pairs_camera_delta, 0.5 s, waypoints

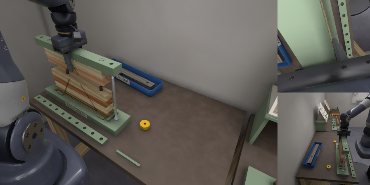R -242 -106 674, -2 78 63, -57 51 -64, 40. Base. Camera 1363, 2 -78 -62

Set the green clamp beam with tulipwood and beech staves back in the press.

position x=+0 y=+6 z=+4 grip=-10 | base forward=+0 left=+0 turn_left=+0.0
